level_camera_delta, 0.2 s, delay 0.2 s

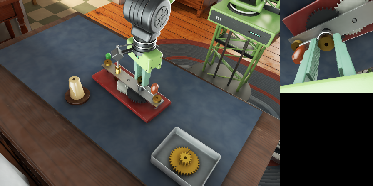R 31 507 529, 0 100 0, -58 0 82, 27. Camera 606, 4 73 69, 100 -5 0

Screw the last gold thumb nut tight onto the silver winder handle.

R500500500500551500474
